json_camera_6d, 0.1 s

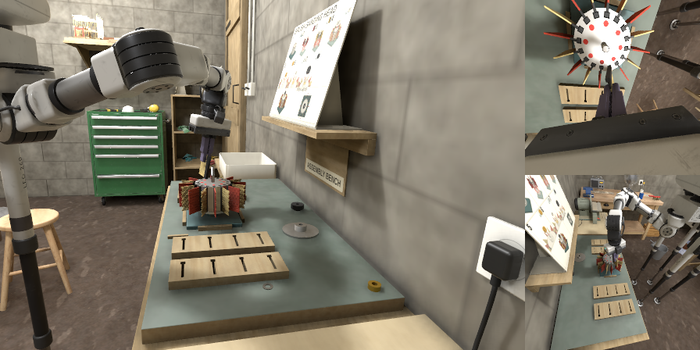R -169 -51 936, -20 95 25, -80 -1 -60, 2. Base. Camera 377, 3 -97 -24
{"arm": {"position": [-0.169, -0.051, 0.936], "rotation": [0.564, 0.317, -0.763, -0.802, -0.010, -0.597], "gripper": 0.002}, "base": [0.000, 0.000, 0.000]}

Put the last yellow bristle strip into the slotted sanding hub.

{"arm": {"position": [-0.170, -0.044, 0.938], "rotation": [0.575, 0.270, -0.773, -0.808, 0.037, -0.588], "gripper": 0.000}, "base": [0.000, 0.000, 0.000]}
